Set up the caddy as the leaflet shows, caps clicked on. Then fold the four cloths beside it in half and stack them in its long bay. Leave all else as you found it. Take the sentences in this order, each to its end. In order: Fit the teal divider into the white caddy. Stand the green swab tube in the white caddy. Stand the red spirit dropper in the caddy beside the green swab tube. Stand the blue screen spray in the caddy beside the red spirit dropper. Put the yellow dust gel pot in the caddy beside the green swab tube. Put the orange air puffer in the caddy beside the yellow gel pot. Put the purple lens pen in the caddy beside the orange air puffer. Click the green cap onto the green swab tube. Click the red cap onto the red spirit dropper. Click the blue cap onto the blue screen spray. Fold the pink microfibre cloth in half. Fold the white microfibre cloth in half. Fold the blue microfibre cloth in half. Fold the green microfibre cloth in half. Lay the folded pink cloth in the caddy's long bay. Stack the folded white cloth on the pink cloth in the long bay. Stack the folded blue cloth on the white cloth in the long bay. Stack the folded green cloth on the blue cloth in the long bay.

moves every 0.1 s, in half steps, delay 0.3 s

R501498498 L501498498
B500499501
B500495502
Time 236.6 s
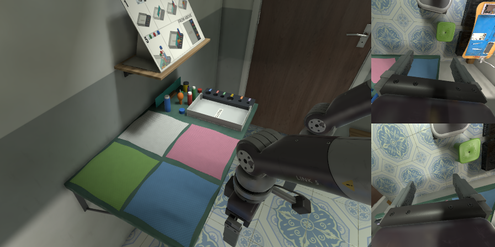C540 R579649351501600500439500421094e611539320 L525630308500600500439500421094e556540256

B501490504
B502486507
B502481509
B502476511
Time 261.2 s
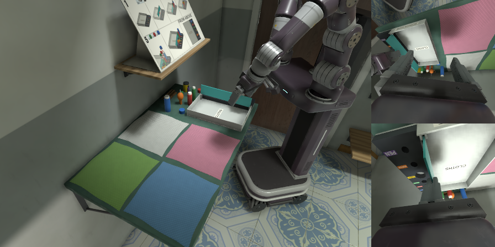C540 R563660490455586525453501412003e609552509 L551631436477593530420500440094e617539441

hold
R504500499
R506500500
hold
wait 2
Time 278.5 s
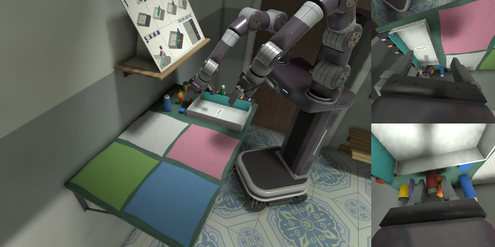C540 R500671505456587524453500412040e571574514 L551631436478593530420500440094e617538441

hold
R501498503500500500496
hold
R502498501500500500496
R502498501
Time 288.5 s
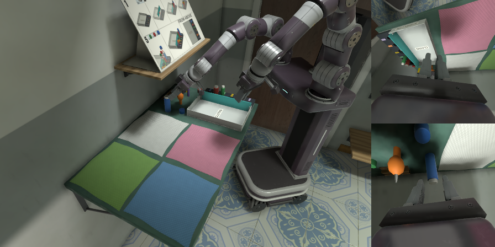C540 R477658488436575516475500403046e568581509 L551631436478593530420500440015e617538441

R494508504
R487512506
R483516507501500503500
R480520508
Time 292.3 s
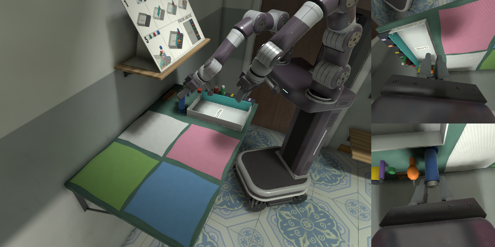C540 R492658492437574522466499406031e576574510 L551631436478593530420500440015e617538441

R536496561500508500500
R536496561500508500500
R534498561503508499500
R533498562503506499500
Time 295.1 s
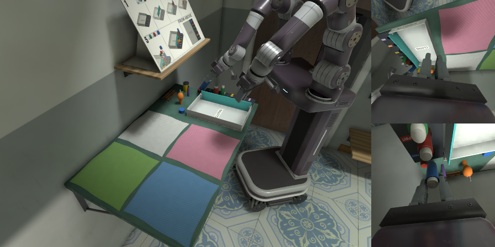C540 R527654524446579529453500412031e596554527 L551631436478593530420500440015e617538441

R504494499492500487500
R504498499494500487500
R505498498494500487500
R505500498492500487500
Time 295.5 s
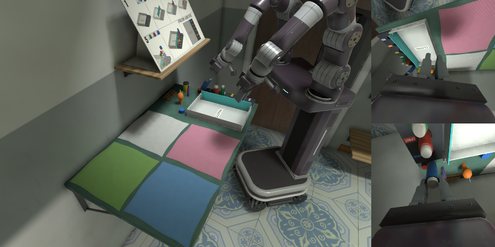C540 R527653524453585525453500412031e595551528 L551631436478593530420500440015e617538441

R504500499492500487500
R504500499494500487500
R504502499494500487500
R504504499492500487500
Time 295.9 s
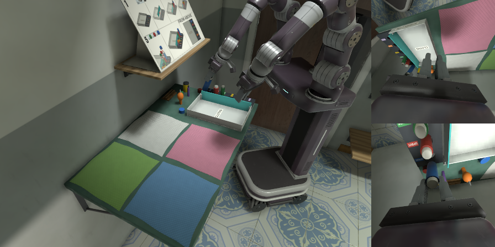C540 R528654523462590520453500412031e592549529 L551631436478593530420500440015e617538441

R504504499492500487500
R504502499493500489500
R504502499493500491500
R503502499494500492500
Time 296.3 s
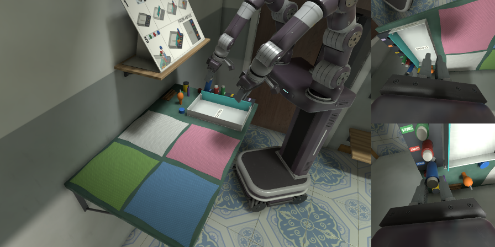C540 R528655523472595515453500412031e589548530 L551631436478593530420500440015e617538441

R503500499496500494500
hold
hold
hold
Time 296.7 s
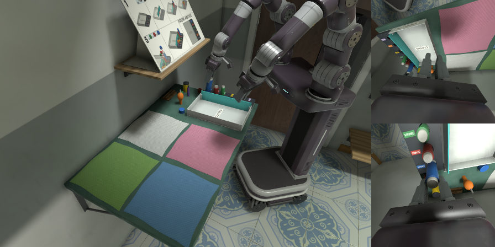C540 R529655522478597511453500412031e587548531 L551631436478593530420500440015e617538441

R501502503501500498500
R499504502499500496500
R499506504498500495500
R499506504
R499508502499500497500
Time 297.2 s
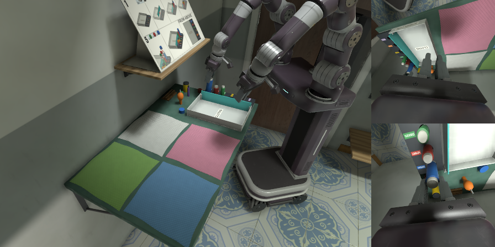C540 R529656523479597511453500412031e586549531 L551631436478593530420500440015e617538441

R499508502499500497500
R499508502497500497500
R499508502
R502508501
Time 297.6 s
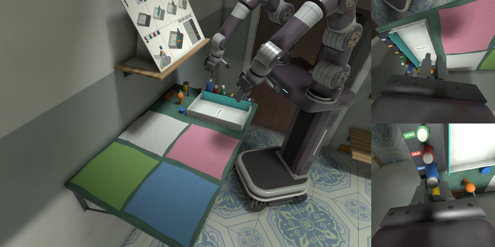C540 R528657523482598510453500412031e584550531 L551631436478593530420500440015e617538441

R502508501499500497500
R502508501
R499508502
R499508502
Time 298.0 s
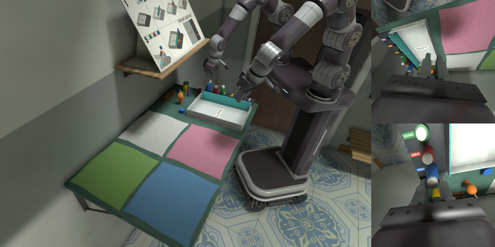C540 R528660523484598509453500412031e582552531 L551631436478593530420500440015e617538441

R502508501
R502506501
R502498501
hold
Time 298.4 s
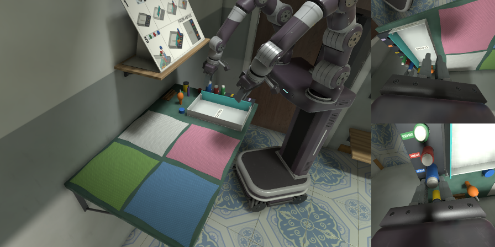C540 R527662523485598508453500412031e581553531 L551631436478593530420500440015e617538441

R502498501
hold
hold
hold
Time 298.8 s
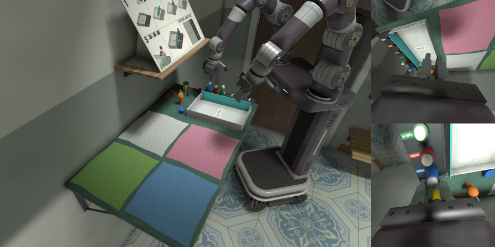C540 R527662523485598508453500412031e581553531 L551631436478593530420500440015e617538441

R502498501500500500521
hold
hold
hold
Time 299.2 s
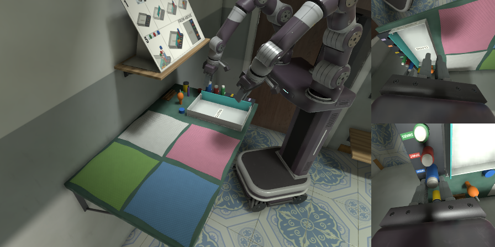C540 R527662523485598508453500412036e581553531 L551631436478593530420500440015e617538441

hold
hold
hold
hold
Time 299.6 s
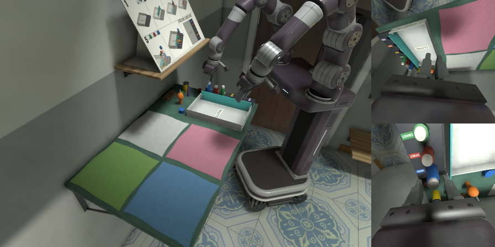C540 R528662523485598508453500412052e581553531 L551631436478593530420500440015e617538441

hold
R504486499501500503500
R507474498504498508500
R508466501506498513500
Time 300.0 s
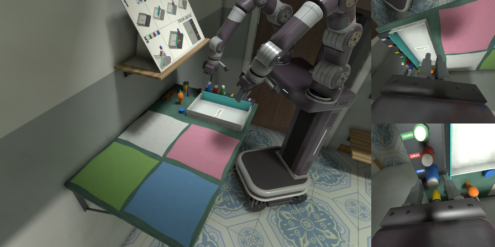C540 R528662523485598508453500412052e581553531 L551631436478593530420500440015e617538441

R507468505508496513500
R508474513505488510500
R509480522502478505500
R508486530500474500500
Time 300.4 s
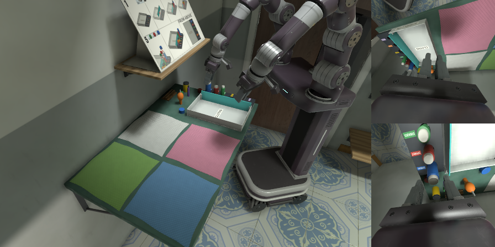C540 R529657523478597511454500411052e585550531 L551631436478593530420500440015e617538441

R510492537500474500500
R510496539500474500500
R508498537502472501500
R507498534502472501500
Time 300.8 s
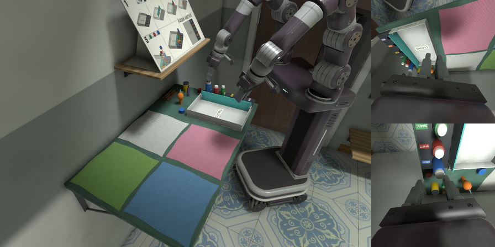C540 R530653528474596508468499405052e590546534 L551631436478593530420500440015e617538441

R507498534501474503500
R507498534499474502500
R505498534500472500500
R502498530502472501500
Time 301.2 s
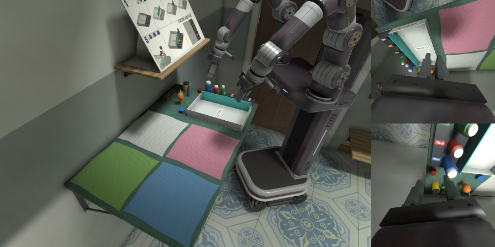C540 R532653537471596502491500400052e592543541 L551631436478593530420500440015e617538441

R497500527501472503500
R491502525499472504500
R486504523498472506500
R480504521497472508500
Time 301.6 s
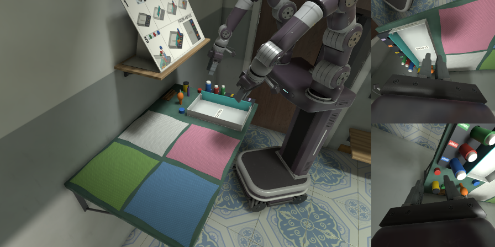C540 R532653543471596496511500401052e592543545 L551631436478593530420500440015e617538441

R477504517497472508500
R476504515499474508500
R476504515499474508500
R476504515497474508500
